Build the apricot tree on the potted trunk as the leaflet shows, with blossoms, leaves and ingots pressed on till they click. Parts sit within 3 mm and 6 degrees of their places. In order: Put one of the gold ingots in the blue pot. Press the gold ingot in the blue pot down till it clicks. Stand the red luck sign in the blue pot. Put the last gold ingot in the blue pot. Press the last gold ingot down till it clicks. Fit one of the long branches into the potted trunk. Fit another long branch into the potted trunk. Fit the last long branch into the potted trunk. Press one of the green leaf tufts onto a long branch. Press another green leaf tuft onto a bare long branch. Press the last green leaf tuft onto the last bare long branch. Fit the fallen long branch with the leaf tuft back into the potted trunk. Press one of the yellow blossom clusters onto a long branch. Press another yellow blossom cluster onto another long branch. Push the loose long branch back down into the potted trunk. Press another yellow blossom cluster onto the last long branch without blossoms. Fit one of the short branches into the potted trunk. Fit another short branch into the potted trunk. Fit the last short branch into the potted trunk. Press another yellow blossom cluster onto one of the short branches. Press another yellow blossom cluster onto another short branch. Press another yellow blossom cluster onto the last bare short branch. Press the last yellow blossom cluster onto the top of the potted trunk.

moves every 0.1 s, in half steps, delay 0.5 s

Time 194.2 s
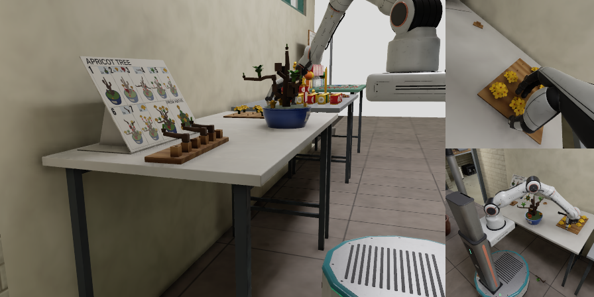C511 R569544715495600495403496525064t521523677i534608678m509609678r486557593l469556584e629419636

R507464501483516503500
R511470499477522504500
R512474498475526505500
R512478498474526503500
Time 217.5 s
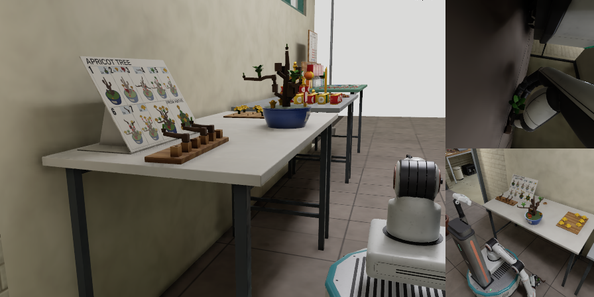C511 R632731657432550553436493424050t522531677i534602678m508602678r486557594l470556584e680602612

Rt501512498m500495499r500500496
Ri499493499r500500496l501501496
Rr500500496
Rm500494498r500500496l500501497
Rm500495498r500501496l500501497
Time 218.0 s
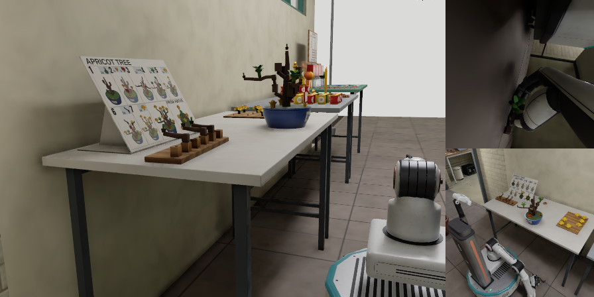C511 R632731657432550553436493424046t522532676i534600678m508599678r486557592l470556582e680602612

hold
Rt500512498r499501496l500501497
hold
Rr499501497l500501498
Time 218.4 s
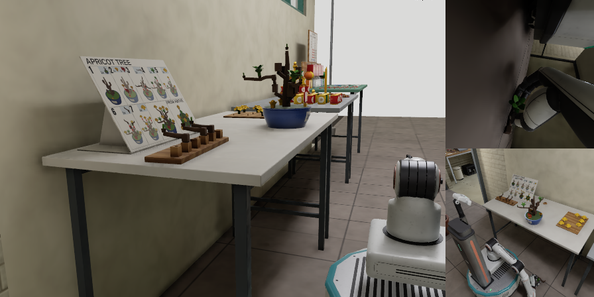C511 R632731657432550553436493424046t522532676i533599678m508599678r486557587l470557578e680602612

R500496500t501514497i499493498m500494498r500502498
R500484500t501521496i499490498m500491498
R500468500m500490497r500502499
R501450502t501522495i499489498r499502499l500500499
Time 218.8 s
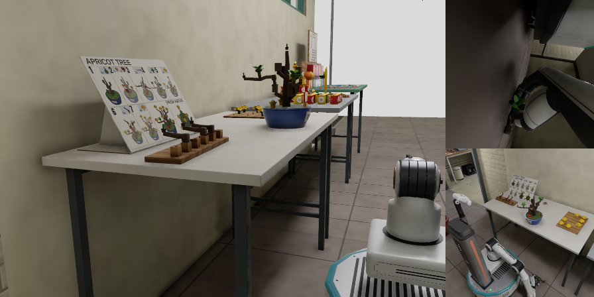C511 R632731657432550553436493424045t521532676i533599678m508599677r486558582l470558574e680602612

R500442500i499488497
R498450501500496500500
R498464501497492499500
R495470503495482496500
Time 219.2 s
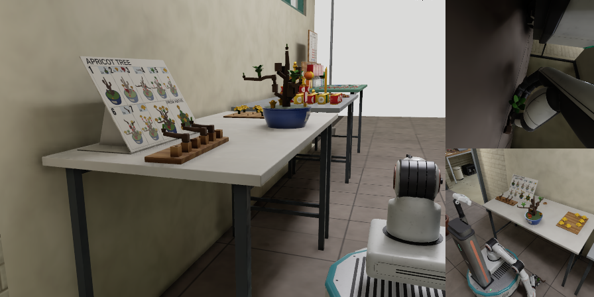C511 R632728657432551553436494424045t521533676i534599678m509599678r486560580l469559573e680598613

R488472502493474492500
R482478501493470488500
R478486498493466488500
R478494498494466490500
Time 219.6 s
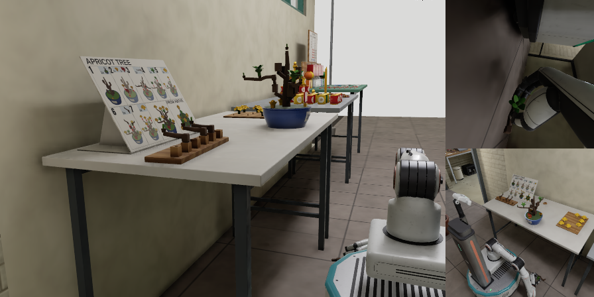C511 R632718657432551552437494423044t521533676i534599678m509599678r485561579l469559572e680587614

R478500498496470489500
R483500498497478490500
R490498499499486494500
Rt503522495m500489497
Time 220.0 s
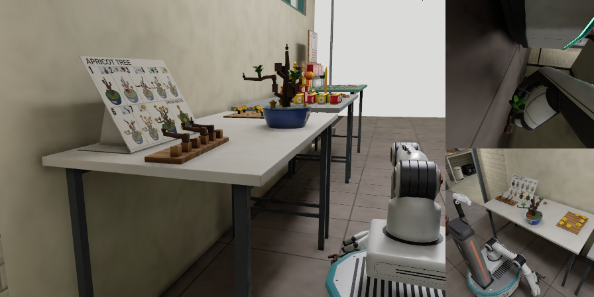C511 R629713656427559536452494412044t521533676i534599678m509599678r485561579l469559572e672583617

hold
R500500500500500500500
hold
hold
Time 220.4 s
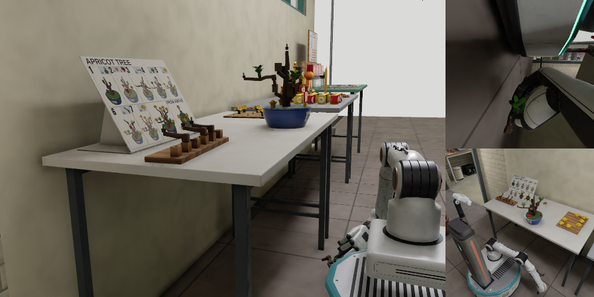C511 R625713655426565519470494405044t521533676i534599678m509599678r485561579l469559572e665585619

R500494500
R500486500e500488500
R500476500e500478500
R500466500e500468500
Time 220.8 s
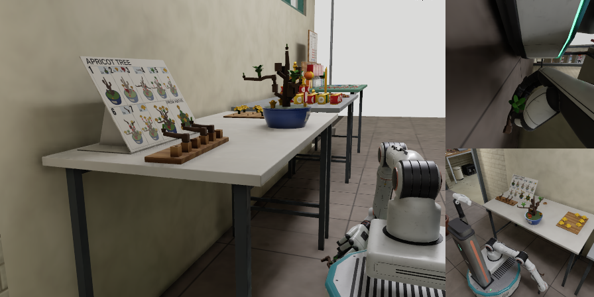C511 R625714654427566518472494404044t522533676i534599678m509598678r485561579l469559572e665585619

R500460500e500462500
R500454500e500456500
R499446498e500448500
R500446500e500448500
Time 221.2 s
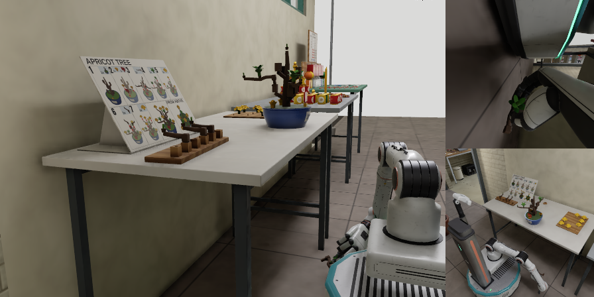C511 R625712654427565518472494404044t522533676i534599678m509598678r485561579l469559572e665582619

R500452500e500454500
R500456500e500460500
R499460498e500462500
R499460498e500462500
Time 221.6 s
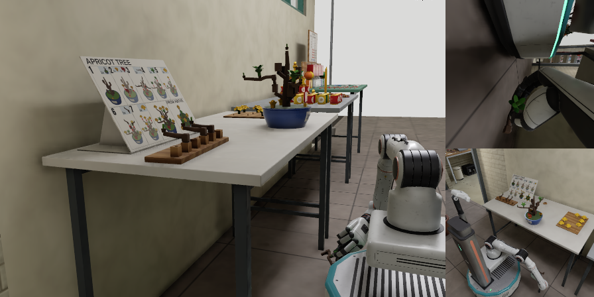C511 R625702654427565518472494404044t522533676i534599678m509598678r485561579l469559572e665572619

R500456500e498460501
R500454500e498458501
R500454500e498458501
R500454500e498458501
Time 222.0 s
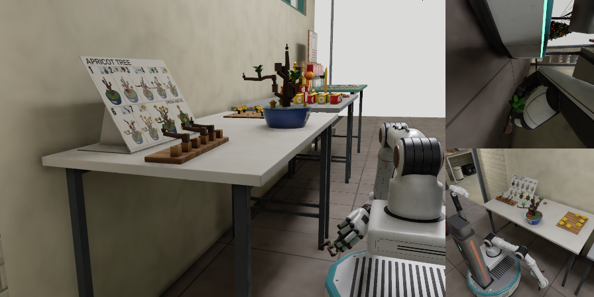C511 R625692654427566518472494404044t522533676i534599678m509598678r485561579l469559572e665562619

R500456500e500458500
R499456498e500458500
R499462498e498464501
R500460500e500462500
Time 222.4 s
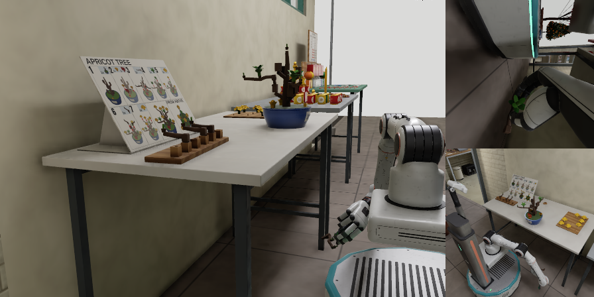C511 R625682654427566518472494404044t522533676i534599678m509598678r485561579l469559572e665552619

R500458500e503460501
R500454500e502456499
R499456498e500458500
R500460500e498464501
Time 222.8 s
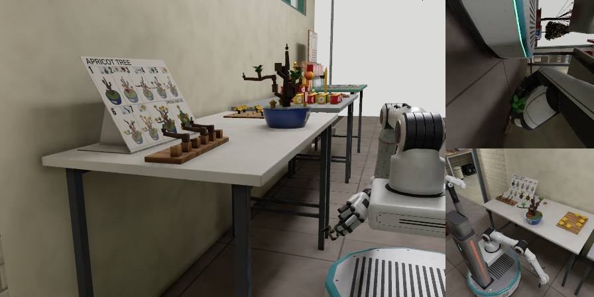C511 R625673654427566518472494404044t522533676i534599678m509598678r485561579l469559572e665543619

R500460500e500462500
R500458500e503460501
R499462498e500464500
R499470498e502470499
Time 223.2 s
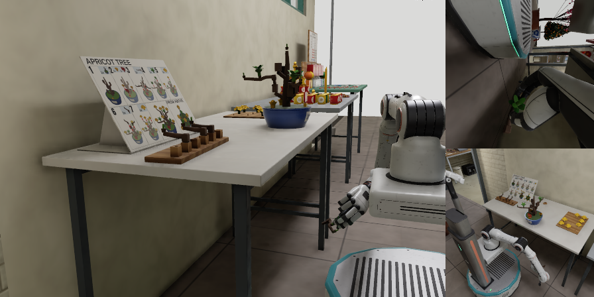C511 R625663655427566518472494404044t522533676i534599678m509598678r485561579l469559572e665534619

R499478498e503482501
R500486500
hold
hold
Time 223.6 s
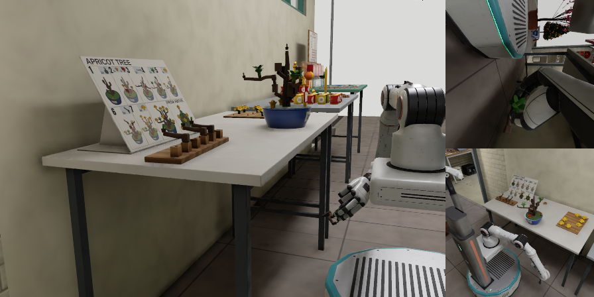C511 R625654654427566518472494404044t522533676i534599678m509598678r485561579l469559572e665525619

hold
R500498500
hold
R500496500
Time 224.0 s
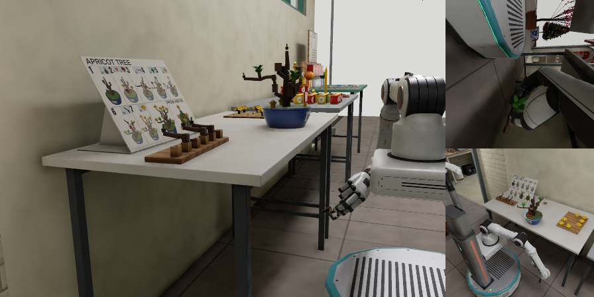C511 R625651654427566518472494404044t522533676i534599678m509598678r485561579l469559572e665523619

R500488500e500490500
R501478497e500480500
R502470499e500472500
R500462500e498466501
R500454500e500456500
R499446498e500448500
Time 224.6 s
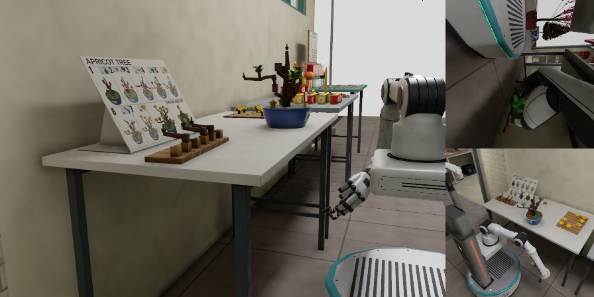C511 R625651655427566518472494404044t522533676i534599678m509598678r485561579l469559572e665522619

R499446498e500448500
R500450500e500454500
R499458498e498462501
R499460498e500462500
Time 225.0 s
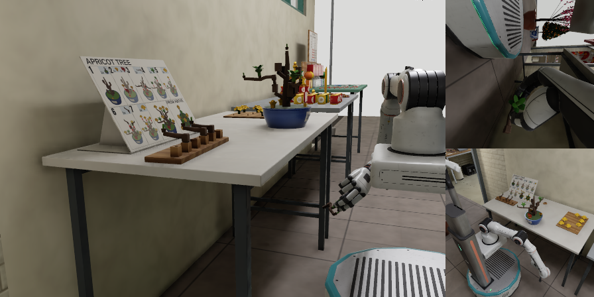C511 R625644655427565518472494404044t522533676i534599678m509598678r485561579l469559572e665514619

R499458498e500460500
R500456500e500458500
R500454500e500456500
R500452500e500456500
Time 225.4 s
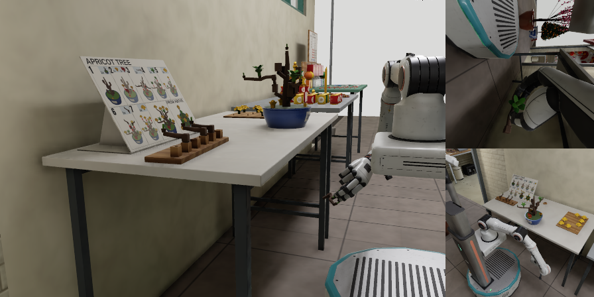C511 R625633655427566518472494404044t522533676i534599678m509598678r485561579l469559572e665503619

R499458498e500460500
R499460498e500462500
R499458498e500460500
R500456500e502458499
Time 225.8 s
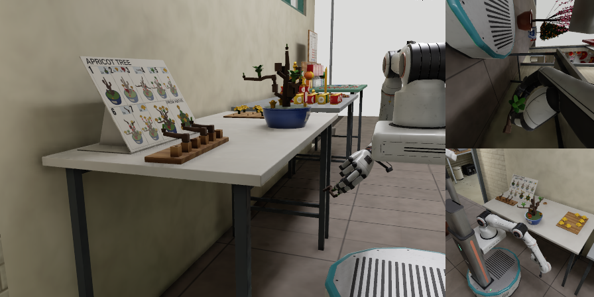C511 R625622655427566518472494404044t522533676i534599678m509598678r485561579l469559572e665493619

R500456500e500460500
R500462500e500466500
R499468498e500470500
R499464498e500466500
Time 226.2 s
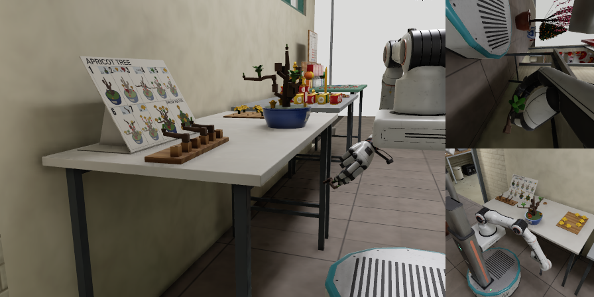C511 R625614654427566518472494404044t522533676i534599678m509598678r485561579l469559572e665484619

R499454498e503456501
R501452497e500454500
R502460499e500462500
R500462500e501466502
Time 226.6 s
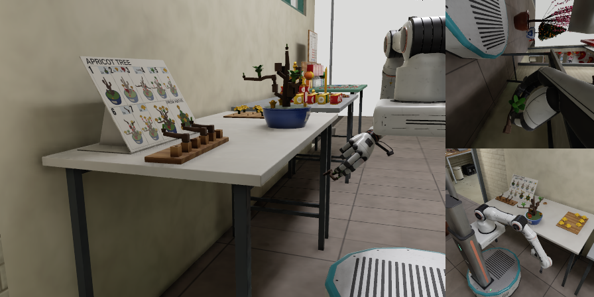C511 R625606655427566518472494404044t522533676i534599678m509598678r485561579l469559572e665476619

R499464498e500466500
R499470498e498472501
R499480498
R500488500
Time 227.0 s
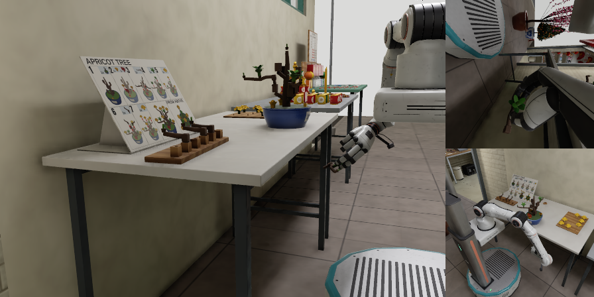C511 R625596654427566518472494404044t522533676i534599678m509598678r485561579l469559572e665467619

R499496498
hold
hold
R502488499499496498500
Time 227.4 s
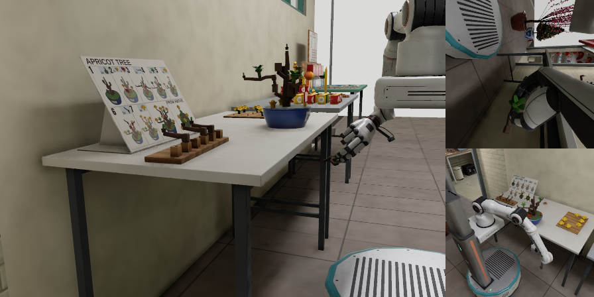C511 R625590654427566518472494404044t522533676i534599678m509598678r485561579l469559572e665461619

R504476500500488496500
R509462500500480491500
R513450495498472488500
R514442492497466486500
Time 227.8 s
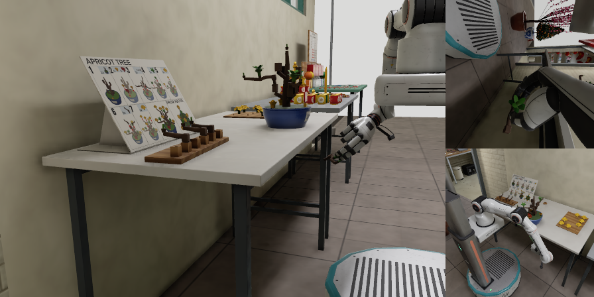C511 R625589654427566518472494404044t522533676i534599678m509598678r485561579l469559572e665460619

R515440489498464485500
R515442487500464484500t501522495i499489498m499489496
R516440484500462484500
R515442482500462484500
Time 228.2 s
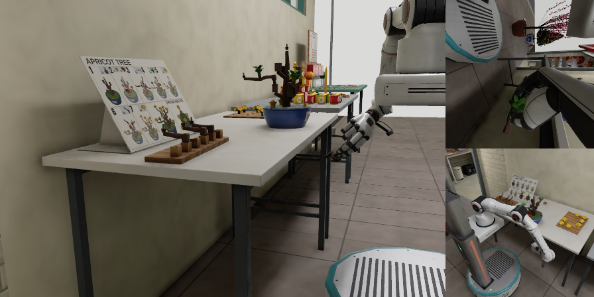C511 R626583654428569510482495402044t522533676i534599678m509598678r485561579l469559572e662454619

R513444483501464486500
R511444482503464485500
R507442484503462485500
R501442486503462485500
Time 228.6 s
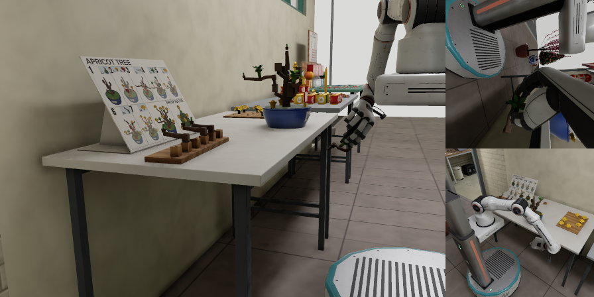C511 R631571650437577492508496400044t522533676i534599678m509598678r485561579l469559572e655443619

R496442489506464485500
R489438493507464484500
R483434494508464486500
R480434493508464486500
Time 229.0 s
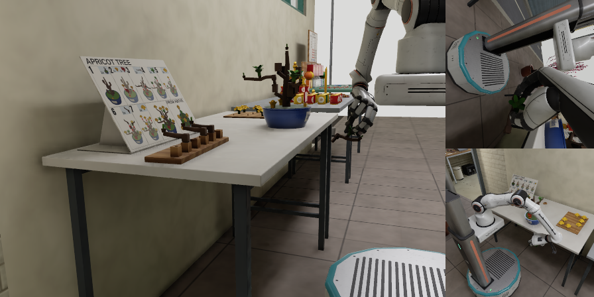C511 R634559646450584479534497406044t522533676i534599678m508598678r485561579l469559572e647430615

R480432493509464488500
R479430491509462488500
R480430488510464490500
R478434489510464490500
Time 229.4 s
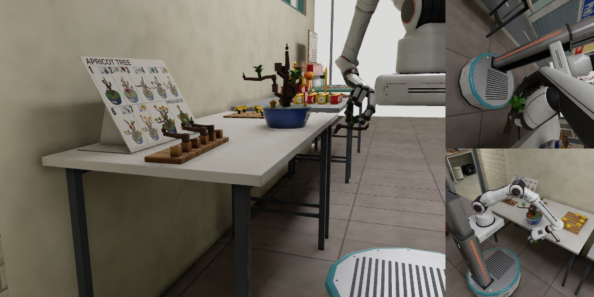C511 R634546644466590473558497418044t522533676i534599678m508598678r485561579l469559572e638416609

R472432491511464491500
R464434493512466493500
R459436496514466492500
R454440496514464492500
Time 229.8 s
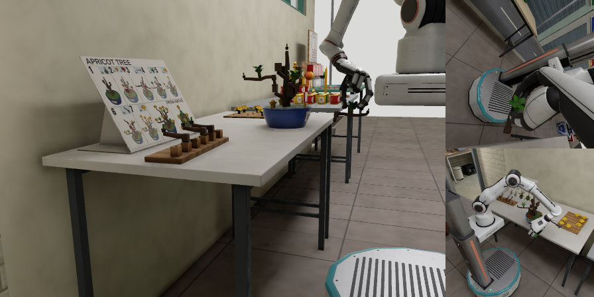C511 R630532643482595473578497437044t522533676i534599678m508598678r485561579l469559572e630403598

R449440499513464495500
R445440501514466497500
R444444502515466498500
R441448501515466498500
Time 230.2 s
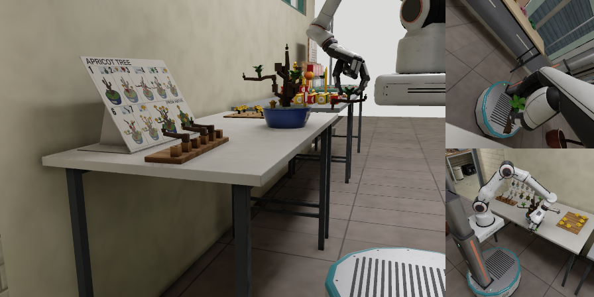C511 R624517642494598480591497460044t522533676i534599678m508598678r485561579l469559572e624392584

R442452499514466501500
R439456498515464503500
R440460495515464503500
R438464492515466503500
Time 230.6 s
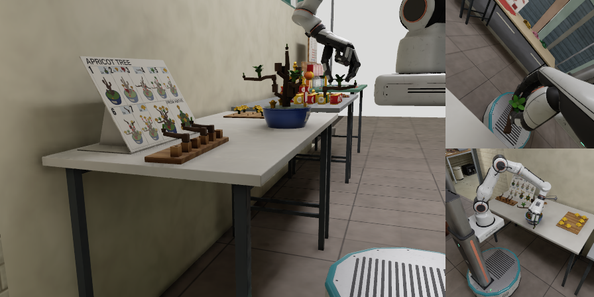C511 R611503643502600493599497489044t522533676i534599678m508598678r485561579l469559572e621385571

R439472489515466506500
R441482485513468507500
R448490481513470507500
R463498484510478506500
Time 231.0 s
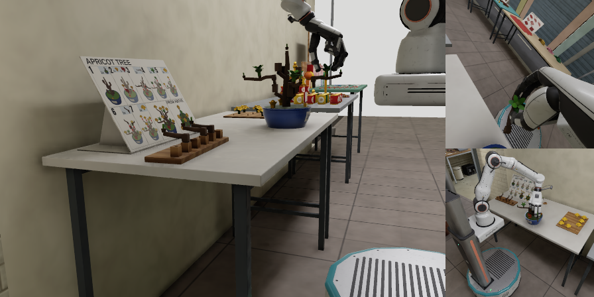C511 R599494643502600503599497513044t522533676i534599678m508598678r485561579l469559572e622380560

R479502487506486506500
R492502493502494503500
hold
hold
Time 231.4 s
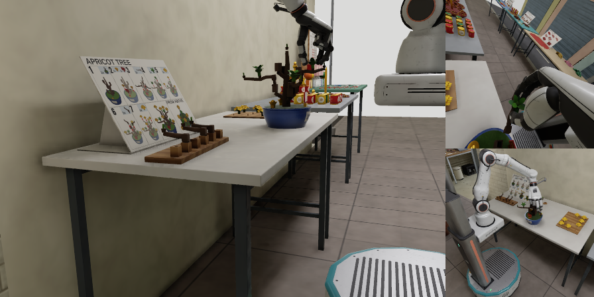C511 R585489641497599514593497537044t522533676i534599678m508598678r485561579l469559572e624377552

hold
hold
hold
hold
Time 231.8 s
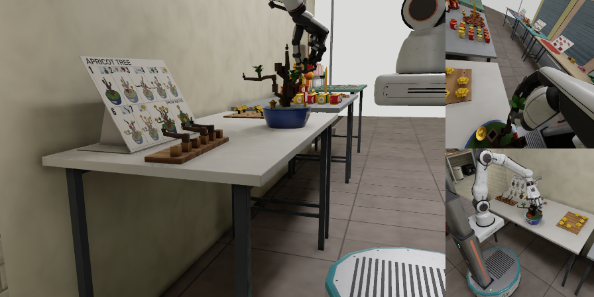C511 R581490639494598518589498545044t522533676i534599678m508598678r485561579l469559572e625376550

hold
R504504500505498502500
R506512499508496502500
R505518497505496502500
R503516498
R502510499
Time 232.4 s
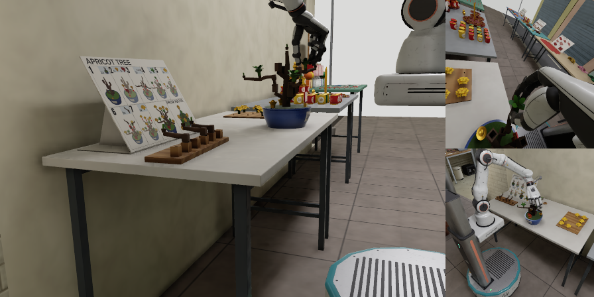C511 R581490639493598517589498545044t522533676i534599678m508598678r485561579l469559572e625376550

hold
hold
hold
R502502499
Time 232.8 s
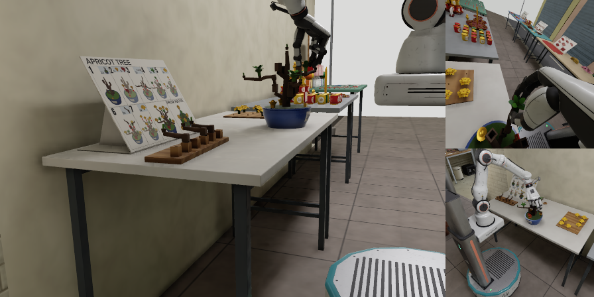C511 R581493639492597521588497547044t522533676i534599678m508598678r485561579l469559572e625376549

R501506497502500499500
R499510498
R500510500502500499500
R502510499
R503510498
R502510499
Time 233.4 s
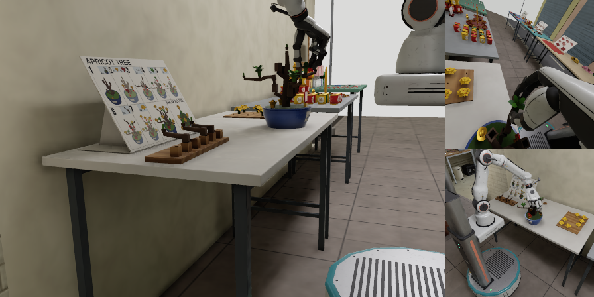C511 R581494639492597521588497547044t522533676i534599678m508598678r485561579l469559572e625376550

R503510501498500501500
R505510502498500504500
R505506502498500504500
hold
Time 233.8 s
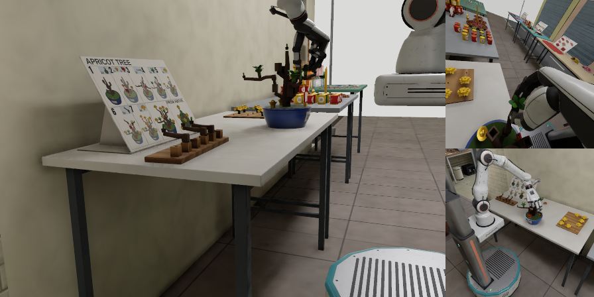C511 R581496639492597522588496547044t522533676i534599678m508598678r485561579l469559572e623377551

hold
Rt500515497i498492499m500493498
Rt500504499i500498499m500498499
Rt500499500i500501500m500501500
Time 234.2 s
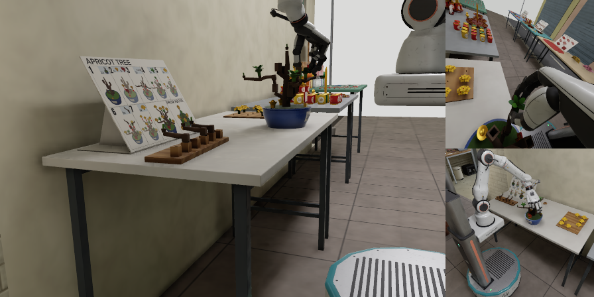C511 R581499639491597521588498547044t522533676i534599678m508598678r485561579l469559572e623377551

Rt500499500m500501500
Rt500499500i500502500m500502500
Rt500498500i500503500m500502500
Rt500494500i500507500m500507500r500499502l500499502
Rt500492500i500508500m500509500r500498506l501498505
Ri499506500r500498505
Rt500497500m501504500r500498508l501498507
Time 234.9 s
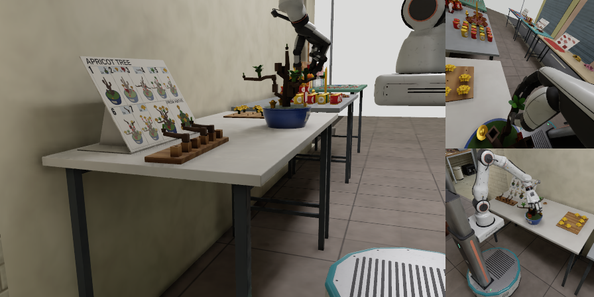C511 R582499639490597520588499547048t522531677i534600678m508600678r485561579l469559572e623377551

Rr500500505l501500505
Rr500501505l500500504
Rr500500503l501500502
Rr500500503l500500502
